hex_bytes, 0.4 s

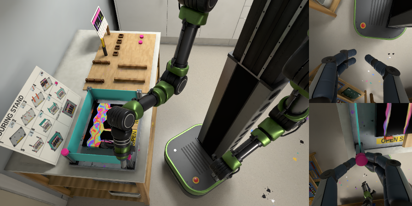R -134 798 286, 0 100 7, 9 -7 99, 19, tips 0 -18 144, 12 19 145, -12 17 146. L 319 1075 279, -4 100 -2, 86 5 52, 20, tips 0 19 145, 12 -18 146, -12 -18 146. Base. Camera 1748, -2 82 58, 100 2 0

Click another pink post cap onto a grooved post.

7FE806825800800800F7C80080B7ED8008008008008008008028077FD800800800D7A800800800800800800800800800800800800
